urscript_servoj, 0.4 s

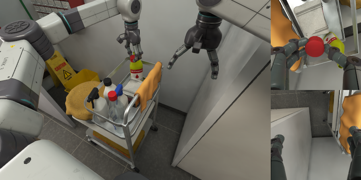R joints 102 11 -73 93 98 -108 -6, 513 48 1172, 0 0 -100, 0 100 0, 126, tips 0 -75 146, 12 74 147, -12 74 147. L joints 108 51 -97 72 -83 95 87, 613 343 1084, -1 -1 -100, 40 92 -1, 27, tips 0 22 145, 12 -22 146, -12 -23 146. Torso joints 278. Camera 119 42 1454, 57 35 -74, 48 -88 -5
servoj([1.7746, 0.1973, -1.2698, 1.6288, 1.7027, -1.8851, -0.1005]) # right
rq_move(0) # right
set_thumb([0.000, -0.075, 0.146]) # right
set_index([0.012, 0.074, 0.147]) # right
set_middle([-0.012, 0.074, 0.147]) # right
servoj([1.8767, 0.8926, -1.7013, 1.2518, -1.4487, 1.6502, 1.5151]) # left
rq_move(200) # left
set_thumb([0.000, 0.022, 0.145]) # left
set_index([0.012, -0.022, 0.146]) # left
set_middle([-0.012, -0.023, 0.146]) # left
set_torso([0.278])

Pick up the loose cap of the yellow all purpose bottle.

servoj([1.7754, 0.1974, -1.2689, 1.6302, 1.7037, -1.8857, -0.0988]) # right
servoj([1.8573, 0.7310, -1.7182, 0.8874, -1.4427, 1.6468, 2.1768]) # left
rq_move(229) # left
set_thumb([0.000, -0.009, 0.130]) # left
set_index([0.012, 0.003, 0.136]) # left
set_middle([-0.012, 0.003, 0.135]) # left
